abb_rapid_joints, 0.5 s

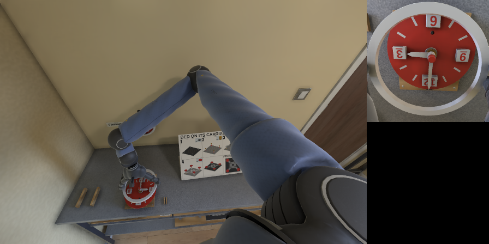R joints 90 21 -114 118 -69 -11 122, 568 -11 83, 0 -1 -100, 44 90 -1, 152, tips 0 -104 169, 15 103 170, -15 103 170. Torso joints 790. Base. Camera 132 -46 836, 67 -38 -63, -49 -87 0
MoveAbsJ [90.3,20.5,-114.1,117.9,-69.0,-11.0,121.7], vmax, fine, tool0;
g_MoveTo 152.3;
Set_thumb [0.0,-103.5,169.4];
Set_index [15.2,103.2,170.3];
Set_middle [-15.2,103.3,170.1];
Set_torso [789.7];
Set_base [0.0,0.0,0.0];

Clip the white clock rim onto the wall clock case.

MoveAbsJ [88.8,19.1,-114.3,117.7,-68.8,-12.2,122.9], vmax, fine, tool0;
Set_thumb [0.0,-92.0,175.1];
Set_index [15.2,94.4,174.3];
Set_middle [-15.2,95.3,174.3];
